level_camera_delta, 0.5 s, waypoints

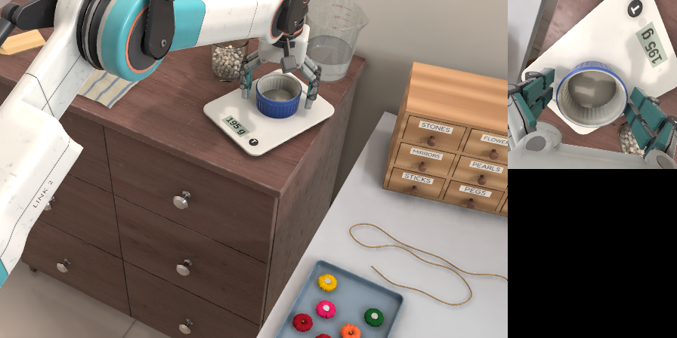R 99 879 1010, 0 100 0, -98 0 17, 112. Camera 1784, 4 74 68, 100 -6 0

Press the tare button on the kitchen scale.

R494447486502500500500
